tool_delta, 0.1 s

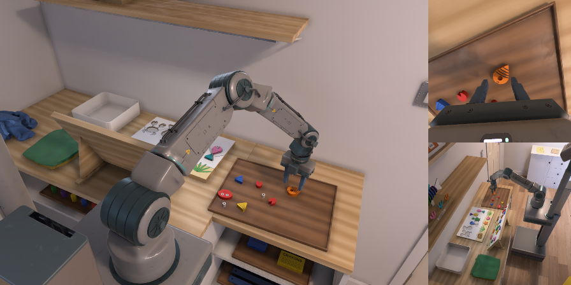R 316 805 840, 0 100 0, 76 0 -65, 51. Base. Camera 861, 1 59 80, 100 -2 0

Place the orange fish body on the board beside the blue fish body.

R501504502499500502500 B500500500
